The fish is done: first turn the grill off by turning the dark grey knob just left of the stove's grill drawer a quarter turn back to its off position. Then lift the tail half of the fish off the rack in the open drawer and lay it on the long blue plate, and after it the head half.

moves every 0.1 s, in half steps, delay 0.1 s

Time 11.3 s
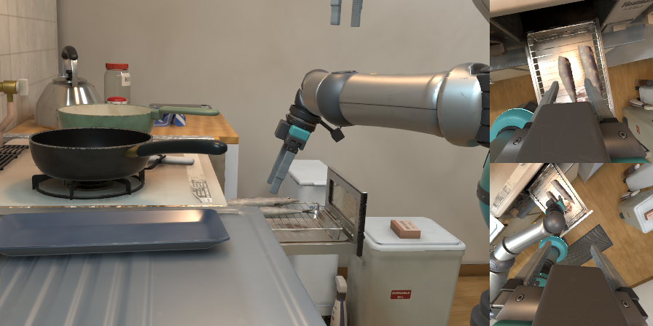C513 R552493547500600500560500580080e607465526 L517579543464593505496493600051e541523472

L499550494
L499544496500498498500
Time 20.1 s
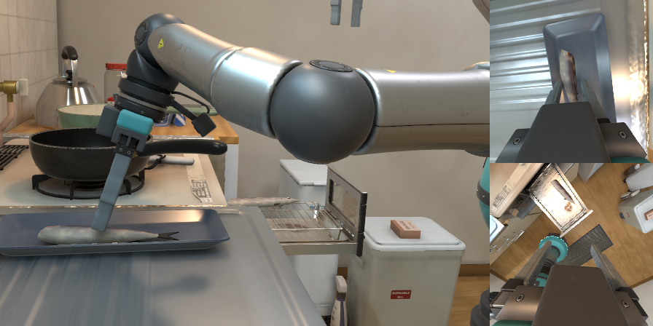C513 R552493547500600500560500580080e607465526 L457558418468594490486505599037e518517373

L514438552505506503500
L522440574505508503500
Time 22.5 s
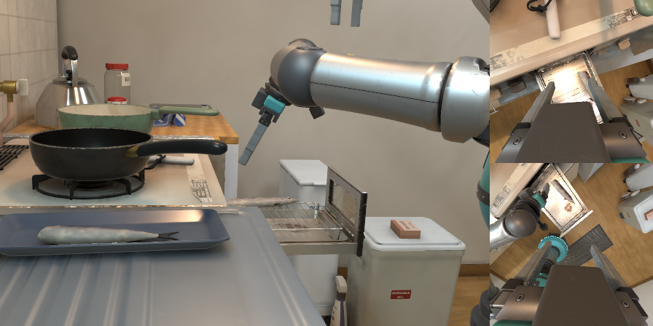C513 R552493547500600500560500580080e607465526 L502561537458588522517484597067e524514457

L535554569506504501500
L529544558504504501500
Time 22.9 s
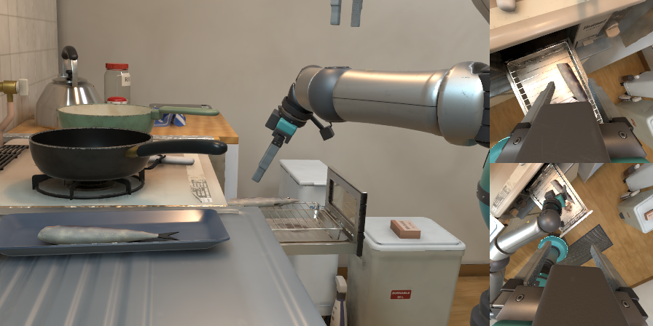C513 R552493547500600500560500580080e607465526 L511574554458587526520481596067e537521470

L509514519
L503506508
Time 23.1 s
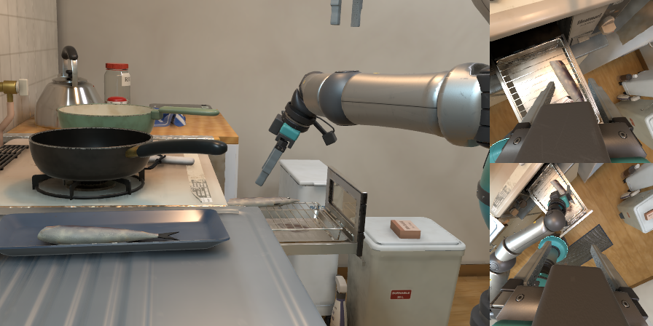C513 R552493547500600500560500580080e607465526 L512577557458587527520480596067e542523473

L500502502502500500500
hold
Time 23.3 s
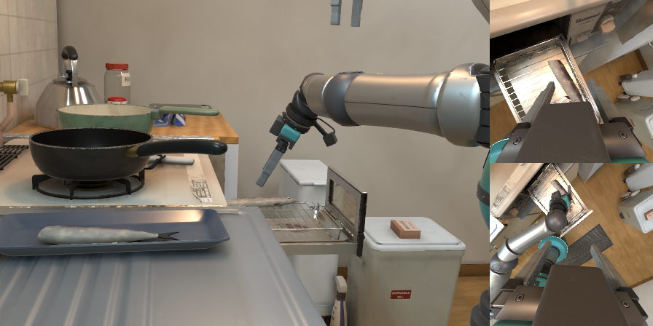C513 R552493547500600500560500580080e607465526 L513577558458587527520480596067e544523474

hold
L500510502
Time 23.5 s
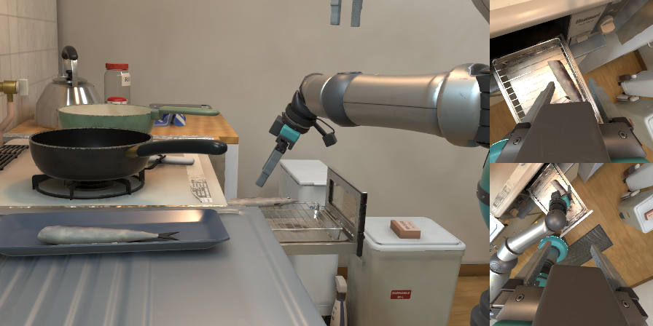C513 R552493547500600500560500580080e607465526 L513577558458586528520479596067e543523474

L500520502500500500497
L500536500
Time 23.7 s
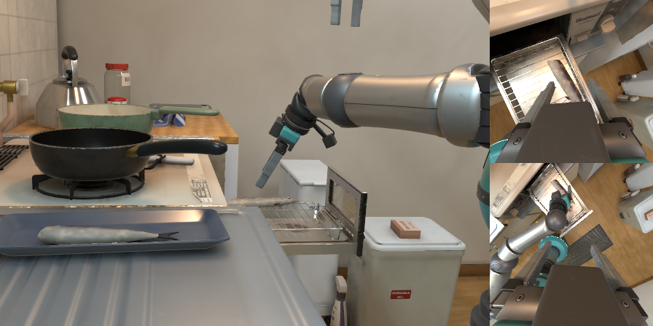C513 R552493547500600500560500580080e607465526 L513579558458586528520479596066e543524474

L498548502
L498548502
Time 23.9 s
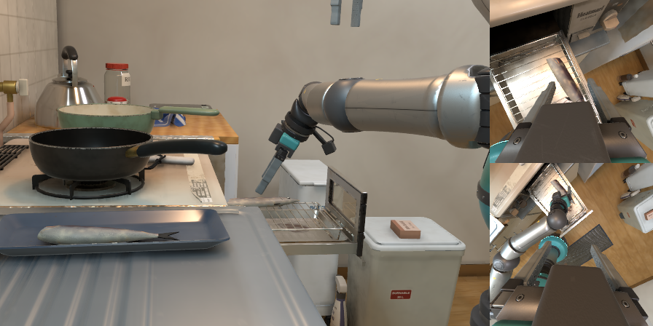C513 R552493547500600500560500580080e607465526 L513581558458586528520479596064e544526474

L500536502
L500524500
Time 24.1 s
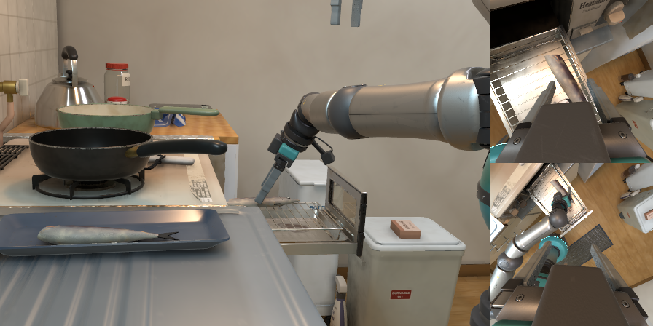C513 R552493547500600500560500580080e607465526 L512587558458586528520479596064e546529475

L500514500500500500497
hold
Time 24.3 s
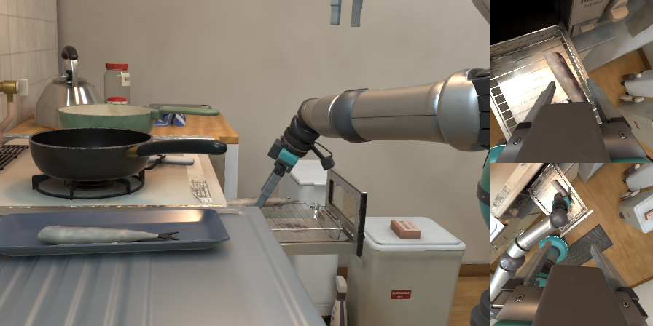C513 R552493547500600500560500580080e607465526 L512590558458586528520479596064e547530475

hold
hold
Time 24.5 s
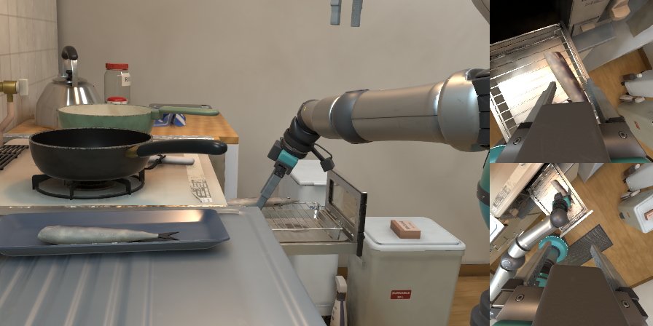C513 R552493547500600500560500580080e607465526 L512591558458586528520479596061e548530475

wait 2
L500502500
L500504500
L500506498
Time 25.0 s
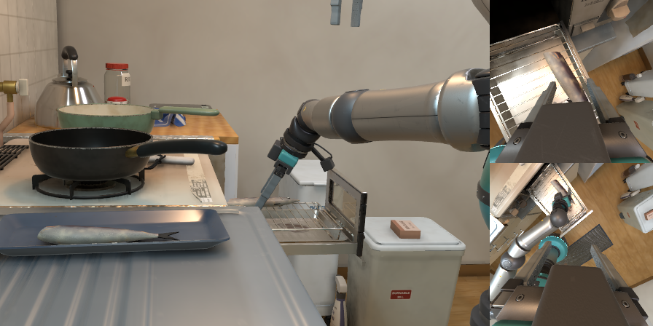C513 R552493547500600500560500580080e607465526 L512591558458586528520479596061e548530475

hold
L500504500
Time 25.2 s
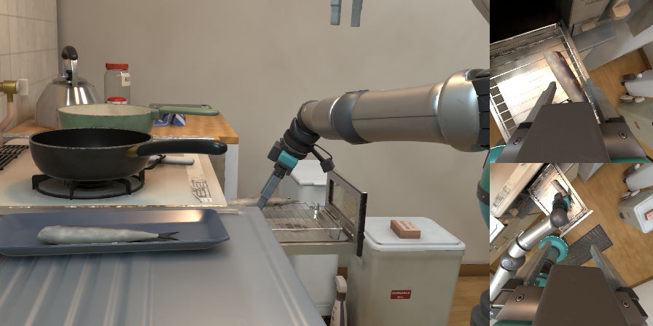C513 R552493547500600500560500580080e607465526 L512591558458586528520479596061e548531475

L500506500
L500500500
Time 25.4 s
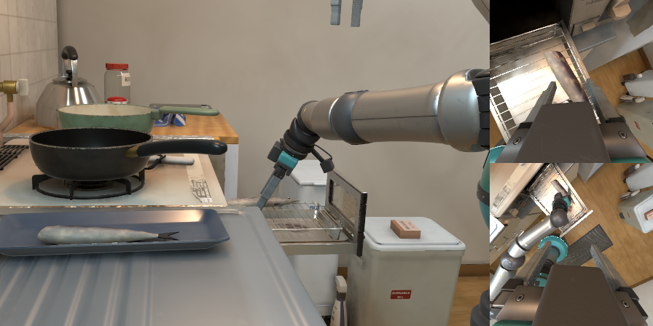C513 R552493547500600500560500580080e607465526 L512591558458586528520479596061e548531475

hold
hold
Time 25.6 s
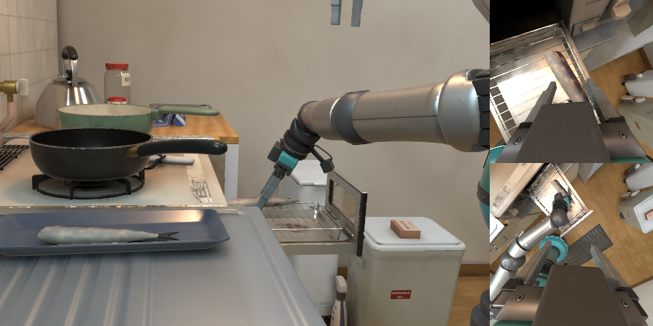C513 R552493547500600500560500580080e607465526 L512591558458586528520479596061e548531475

hold
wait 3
L500498500500500500497
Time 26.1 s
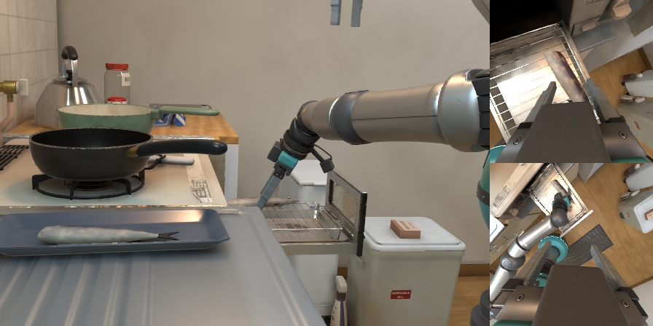C513 R552493547500600500560500580080e607465526 L512591558458586528520479596061e548531475

hold
L500500500500500500497
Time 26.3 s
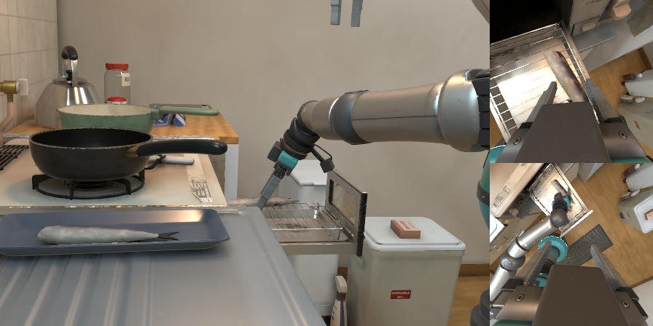C513 R552493547500600500560500580080e607465526 L512591558458586528520479596058e548531475

L500500500
L500500500500500500497
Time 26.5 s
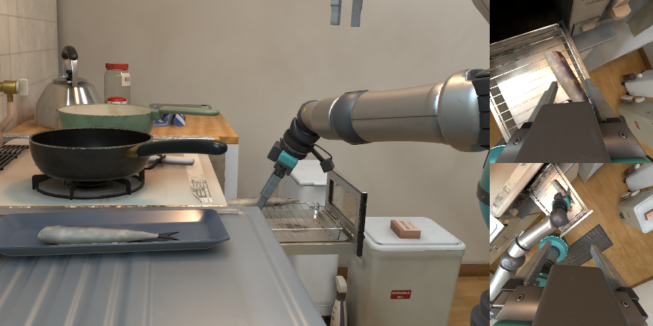C513 R552493547500600500560500580080e607465526 L512591558458586528520479596055e548531475

hold
L500500500500500500497
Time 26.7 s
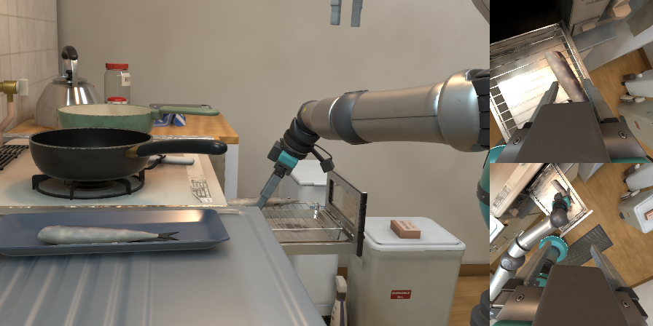C513 R552493547500600500560500580080e607465526 L512591558458586528520479596052e548531475

hold
L500500500500500500497
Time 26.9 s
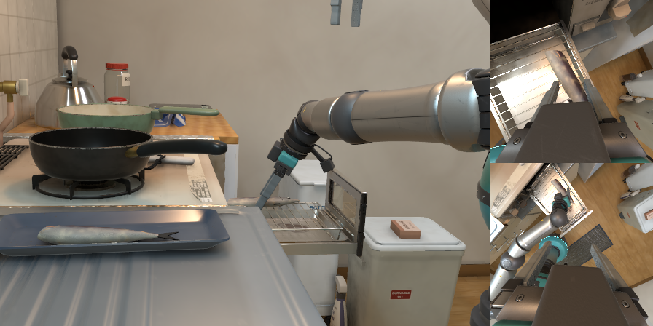C513 R552493547500600500560500580080e607465526 L512591558458586528520479596049e548531475

hold
L500500500500500500497
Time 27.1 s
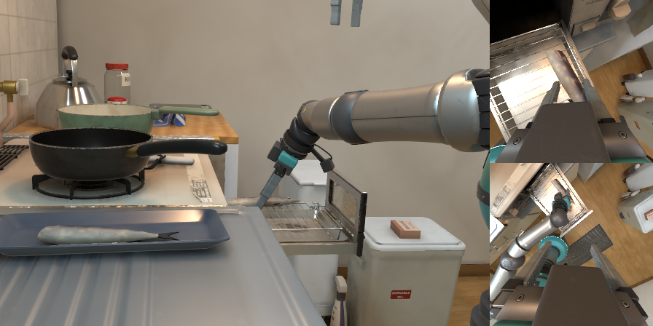C513 R552493547500600500560500580080e607465526 L512591558458586528520479596046e548531475

hold
L500500500500500500497
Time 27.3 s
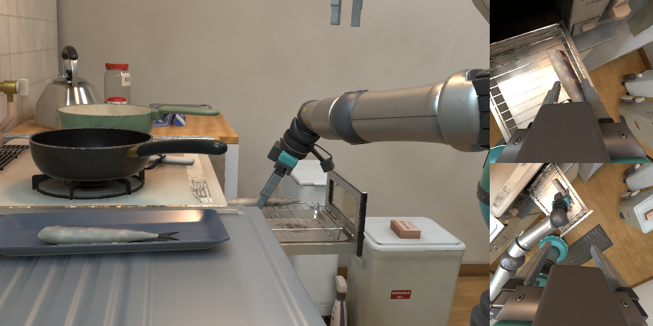C513 R552493547500600500560500580080e607465526 L512591558458586528520479596043e548531475

hold
L500502500500500500497
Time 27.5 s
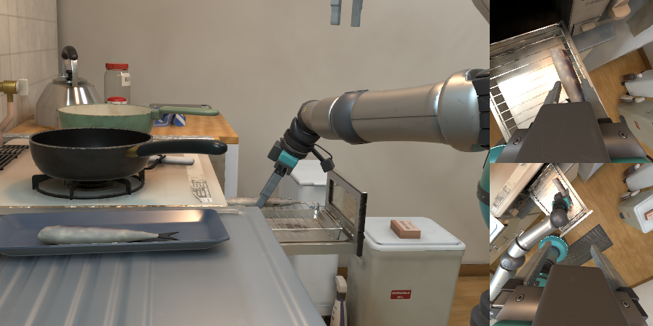C513 R552493547500600500560500580080e607465526 L512591558458586528520479596040e548531475

hold
L500500500500500500497
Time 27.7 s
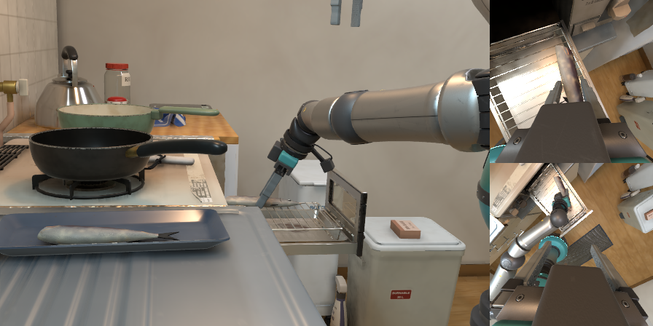C513 R552493547500600500560500580080e607465526 L512591558458586528520479596037e548531475

hold
L500500500500500500497
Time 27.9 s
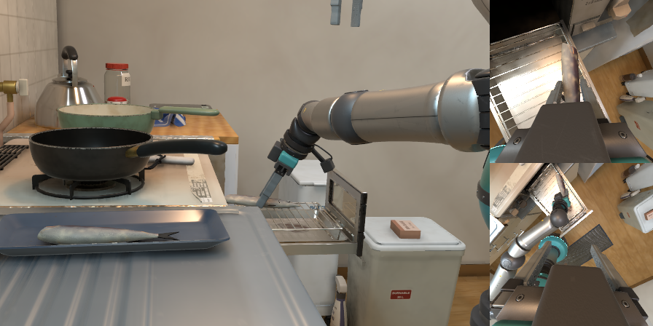C513 R552493547500600500560500580080e607465526 L512591558458586528520479596034e548531475

hold
hold
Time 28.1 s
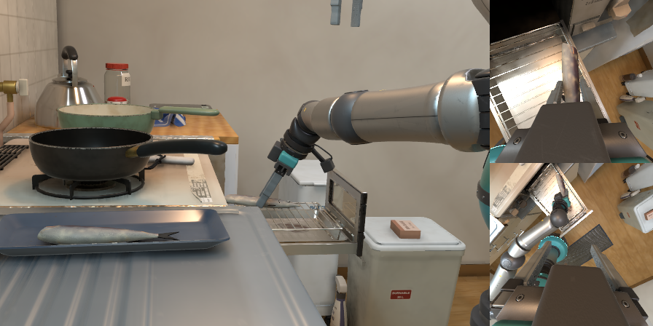C513 R552493547500600500560500580080e607465526 L512591558458586528520479596033e548531475

hold
L500494500500500500497
L500486500500500500496
L500472498500500500508
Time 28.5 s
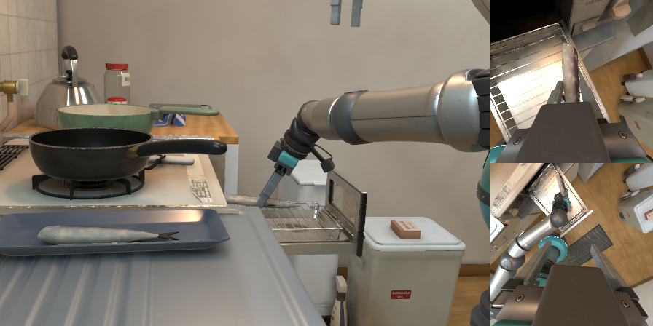C513 R552493547500600500560500580080e607465526 L512591558458586528520479596032e547531475

L503460493
L505448483
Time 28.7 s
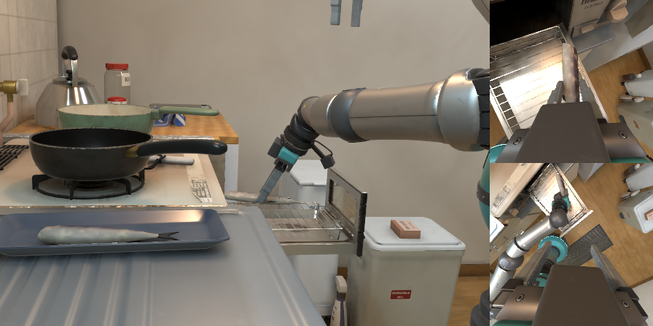C513 R552493547500600500560500580080e607465526 L512588558458586528520479596031e546529474

L510442472
L513440455498500498500
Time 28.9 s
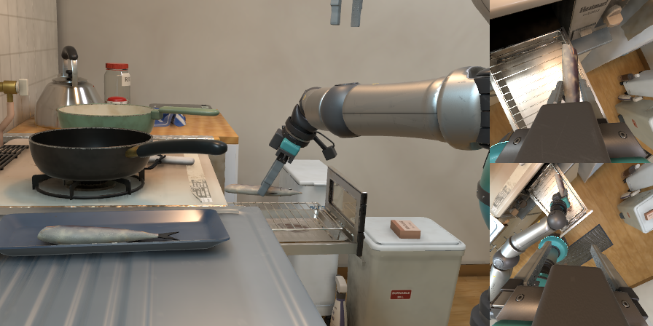C513 R552493547500600500560500580080e607465526 L513582556458586528520479596032e541527472

L513436441
L509432430e437464445
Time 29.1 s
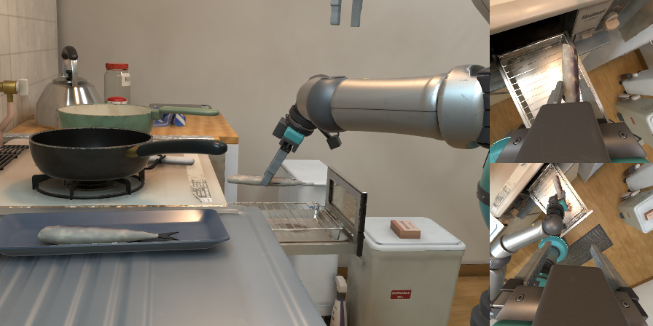C513 R552493547500600500560500580080e607465526 L515576552458587528520479596032e535524468

L504428420500502498500e436460437
L497428413497502496500
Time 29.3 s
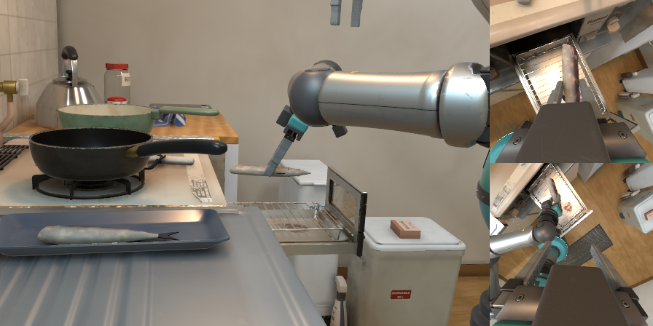C513 R552493547500600500560500580080e607465526 L516568544458587528520479596032e527521461

L490426408
L484426407
